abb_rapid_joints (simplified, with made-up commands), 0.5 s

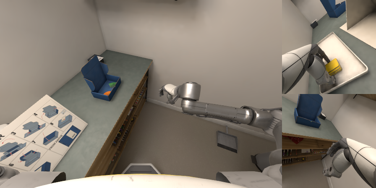R joints 37 58 -64 130 21 -62 60, 548 -155 151, 8 4 -100, 90 43 9, 51, tips 13 17 134, 25 84 135, 7 85 135, -11 43 71. L joints 32 88 -117 62 50 48 40, 345 780 20, 2 0 -100, -94 35 -1, 35, tips 12 -12 134, 16 -79 136, 7 -47 80, -11 -44 72. Torso joints 868. Base. Head 0 50. Camera 130 1 702, 64 0 -77, 0 -100 0
T_ROB_R: MoveAbsJ [37.2,58.1,-63.9,130.2,20.8,-61.8,60.4], v10, fine, tool0;
T_ROB_R: g_MoveTo 51.1;
T_ROB_R: Set_thumb [13.1,17.2,133.9];
T_ROB_R: Set_index [25.4,84.1,135.4];
T_ROB_R: Set_middle [7.0,85.0,135.1];
T_ROB_R: Set_ring [-10.8,43.4,71.3];
T_ROB_L: MoveAbsJ [31.8,88.0,-117.4,62.1,49.5,48.0,39.5], v10, fine, tool0;
T_ROB_L: g_MoveTo 35.2;
T_ROB_L: Set_thumb [12.2,-11.7,133.8];
T_ROB_L: Set_index [16.2,-79.1,135.5];
T_ROB_L: Set_middle [7.1,-47.1,79.9];
T_ROB_L: Set_ring [-10.8,-43.6,71.6];
Set_torso [868.1];
Set_base [0.0,0.0,0.0];
Set_head [0.0,50.4];

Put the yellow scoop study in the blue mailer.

T_ROB_R: MoveAbsJ [37.3,58.0,-64.0,130.3,20.9,-61.9,60.4], v10, fine, tool0;
T_ROB_R: g_MoveTo 51.4;
T_ROB_R: Set_thumb [12.6,17.1,133.8];
T_ROB_R: Set_index [25.1,84.4,135.4];
T_ROB_R: Set_middle [6.9,85.1,135.1];
T_ROB_R: Set_ring [-10.8,43.4,71.4];
T_ROB_L: MoveAbsJ [31.5,87.6,-117.3,61.7,49.8,48.4,39.4], v10, fine, tool0;
T_ROB_L: g_MoveTo 31.8;
T_ROB_L: Set_thumb [12.4,-10.8,133.8];
T_ROB_L: Set_index [16.1,-69.7,135.3];
T_ROB_L: Set_middle [7.1,-47.4,79.1];
T_ROB_L: Set_ring [-10.8,-43.7,71.6];
Set_base [0.0,0.1,0.0];
